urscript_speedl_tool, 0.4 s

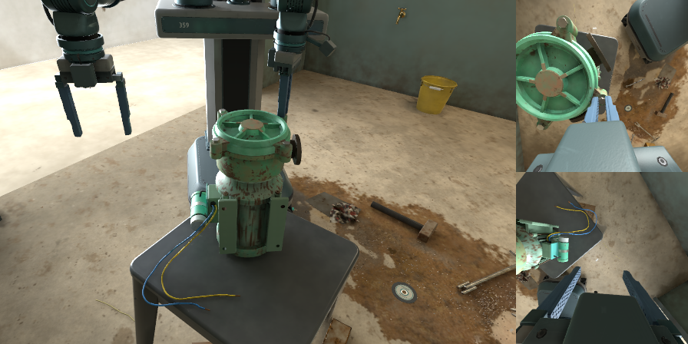R -287 306 566, 0 100 0, -98 0 -19, 80. L 75 306 699, 0 100 1, 34 -1 94, 12. Camera 1106, 3 57 82, 100 -5 0

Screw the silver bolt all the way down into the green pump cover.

speedl(in_tool([0.000, 0.000, 0.000, 0.00, 0.00, 0.00]), a=5) # right
rq_move(0) # right
speedl(in_tool([0.000, 0.000, 0.000, 0.00, 0.00, 1.82]), a=5) # left
rq_move(255) # left
